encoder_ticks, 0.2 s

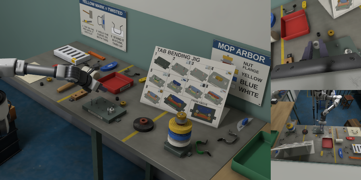R joints -84 97 96 114 127 47 -59, 808 239 898, 76 14 -64, 18 -98 0, 20. Torso joints 566. Base. Camera 113 -1139 1816, 46 72 -52, 85 -53 2
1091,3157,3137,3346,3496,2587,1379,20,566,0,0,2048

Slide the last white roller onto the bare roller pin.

1020,3145,3151,3403,3486,2538,1433,0,566,0,0,2048
